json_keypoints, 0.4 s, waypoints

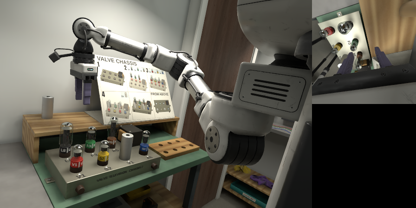R 725 77 225, -2 -7 -100, 98 -20 0, 58. Base. Camera 142 474 385, 56 -80 -20, -79 -59 16
{"arm": {"points": [727.3, 84.6, 344.3, 687.2, 84.7, 224.7, 763.5, 68.9, 224.5]}, "base": [0.0, 0.0, 0.000]}

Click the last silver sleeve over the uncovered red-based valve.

{"arm": {"points": [889.2, 109.8, 334.3, 851.7, 117.5, 214.1, 927.9, 101.6, 214.6]}}
